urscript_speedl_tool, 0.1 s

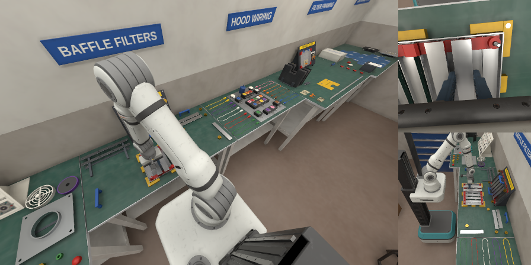R -256 731 355, 1 100 0, -83 1 -55, 29. Base. Camera 769, 0 77 64, 100 0 0

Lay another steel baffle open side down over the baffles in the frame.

speedl(in_tool([0.001, -0.002, 0.010, 0.00, 0.00, 0.00]), a=5)
rq_move(201)
set_base([0.000, 0.000, 0.00])
